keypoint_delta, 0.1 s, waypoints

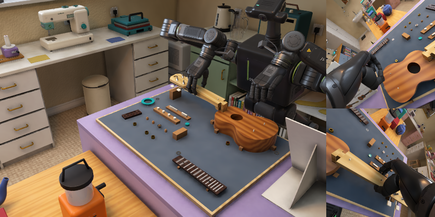R 145 568 1122, 3 99 15, -76 12 -64, 35, tips 16 22 124, 23 71 125, 6 71 125, -10 43 56, -22 42 51. L 327 503 886, 0 100 0, 82 0 58, 0, tips 17 -40 106, 19 -51 107, 6 -44 68, -10 -41 61, -21 -40 55. Base. Camera 686, 0 51 86, 100 1 0

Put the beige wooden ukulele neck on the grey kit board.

R498504503489503485511497503t502527492i499486497m500487496r500499500l501500500 L500500501t500499499i501502499m500500500r500500500l500500501 B500500500
